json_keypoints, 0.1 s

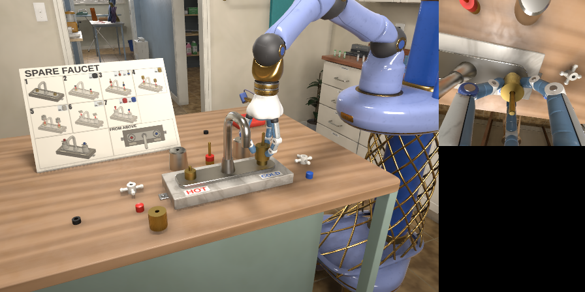R 644 189 925, 1 -1 -100, -94 34 -1, 32, tips 0 -23 146, 22 12 146, -21 11 146. Base. Camera 1047 881 1290, -34 -84 -41, -93 38 -1
{"arm": {"points": [643.0, 190.1, 1045.2, 668.6, 180.6, 925.5, 619.7, 198.1, 924.9], "thumb": [0.0, -23.2, 146.2], "index": [21.5, 12.1, 145.8], "middle": [-21.3, 11.1, 146.2]}, "base": [0.0, 0.0, 0.000]}

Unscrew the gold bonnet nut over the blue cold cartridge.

{"arm": {"points": [642.0, 189.1, 1044.8, 662.0, 189.5, 925.0, 624.7, 188.4, 924.6], "thumb": [0.0, -11.7, 141.4], "index": [7.4, 3.7, 139.2], "middle": [-3.3, 4.6, 138.2]}, "base": [0.0, -0.1, 0.000]}
